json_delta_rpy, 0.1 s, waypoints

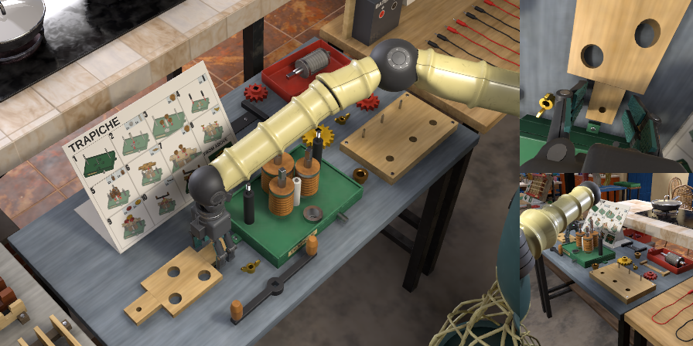R 730 406 2, 0 1 -100, 99 -14 0, 72. Base. Camera 43 1128 1407, 40 -52 -75, -80 -61 0

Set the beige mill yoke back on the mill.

{"arm": {"position": {"x": -0.6, "y": -0.6, "z": -0.3}, "rotation": {"roll": 0.1, "pitch": -0.2, "yaw": 0.0}, "grip": 0.28}, "base": {"forward": -0.1, "left": 0.0, "turn_left": 0.0}}
